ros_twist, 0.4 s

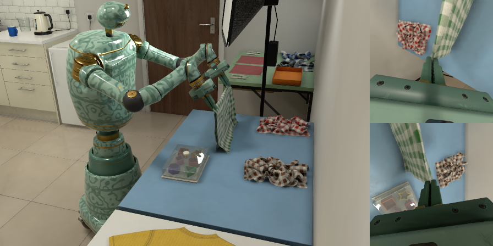R 642 -125 1010, 56 0 -83, 83 0 56, 2. L 640 192 1011, 57 -1 -82, -82 0 -57, 3. Base. Camera 989 -1577 1638, -29 86 -43, 95 31 -2

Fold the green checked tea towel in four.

right_twist: {linear: {x: -0.102, y: 0.000, z: -0.071}, angular: {x: -0.01, y: 0.19, z: 0.00}}
right_gripper: {position: 0.001}
left_twist: {linear: {x: -0.100, y: 0.001, z: -0.072}, angular: {x: 0.01, y: 0.17, z: 0.00}}
left_gripper: {position: 0.002}
cmd_vel: {linear: {x: 0.000, y: 0.000}, angular: {z: 0.000}}
